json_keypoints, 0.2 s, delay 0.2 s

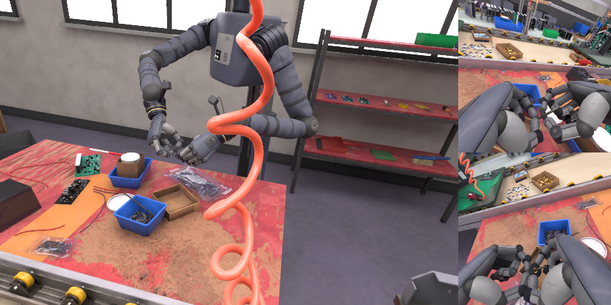R 442 291 932, -53 55 -64, 84 47 -27, 9, tips 17 31 106, 17 65 107, 6 44 69, -10 41 61, -21 40 55. L 443 297 922, 55 -57 -61, -72 -69 0, 0, tips 18 -38 106, 19 -51 108, 6 -45 64, -10 -42 58, -21 -41 52. Camera 733 1003 1330, -50 -73 -45, -84 53 8
{"right": {"points": [505.2, 224.9, 1009.5, 430.1, 284.7, 936.1, 454.1, 298.2, 928.2], "thumb": [17.0, 30.8, 106.0], "index": [17.5, 65.2, 107.4], "middle": [6.5, 43.8, 68.6], "ring": [-9.9, 41.2, 61.0], "little": [-21.4, 40.1, 55.3]}, "left": {"points": [377.1, 365.5, 994.9, 435.4, 289.9, 921.6, 449.9, 303.7, 921.6], "thumb": [17.5, -37.8, 106.1], "index": [19.1, -51.5, 107.7], "middle": [6.5, -44.7, 64.2], "ring": [-10.1, -42.3, 57.6], "little": [-21.4, -41.1, 52.1]}}

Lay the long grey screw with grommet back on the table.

{"right": {"points": [505.3, 224.8, 1009.6, 427.0, 282.8, 937.2, 457.3, 300.0, 927.2], "thumb": [17.1, 24.4, 106.6], "index": [16.9, 70.2, 107.5], "middle": [6.5, 43.8, 69.0], "ring": [-10.0, 40.8, 61.3], "little": [-21.1, 40.1, 55.3]}, "left": {"points": [377.1, 365.5, 994.9, 435.4, 289.9, 921.5, 449.8, 303.7, 921.5], "thumb": [17.6, -41.2, 104.7], "index": [20.1, -46.6, 104.0], "middle": [6.5, -44.8, 64.2], "ring": [-10.4, -41.7, 57.5], "little": [-20.7, -40.3, 52.7]}}
